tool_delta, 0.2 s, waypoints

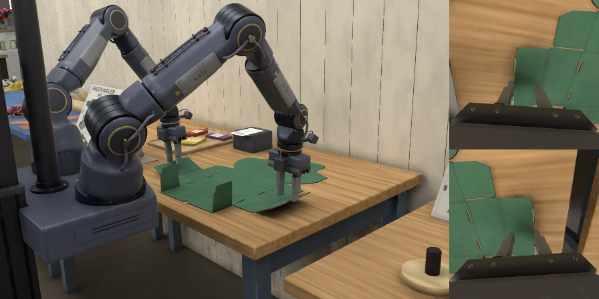R 154 484 1266, -4 100 5, 67 6 -74, 42. L -197 485 1649, 4 100 -5, 68 -7 -73, 41. Base. Camera 531, -1 27 96, 100 4 0

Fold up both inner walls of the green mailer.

R500481482501500500499 L500519482499500500499 B500500500
